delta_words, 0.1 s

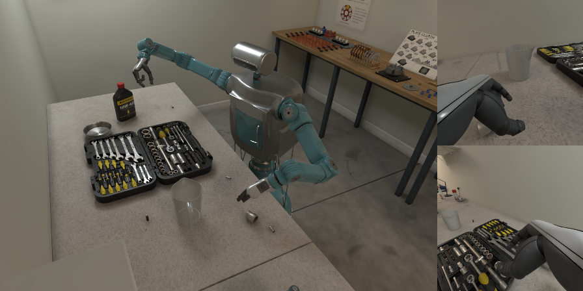R -365 666 1504, 44 78 -44, -70 0 -71, 21, tips 15 22 124, 15 72 125, 6 44 74. L 114 884 910, -35 83 44, 78 -1 63, 32, tips 15 -15 124, 15 -79 126, 6 -44 74. Base. Camera 1807, 0 57 82, 100 -1 0

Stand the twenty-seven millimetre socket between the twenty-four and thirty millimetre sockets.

R right 0 close 1t500500500i500499500m500500500 L right 30 down 3 near 46 tipaway 4 ccw 2 tipleft 4 open 1t500500500i499500500m500500500 B500500500
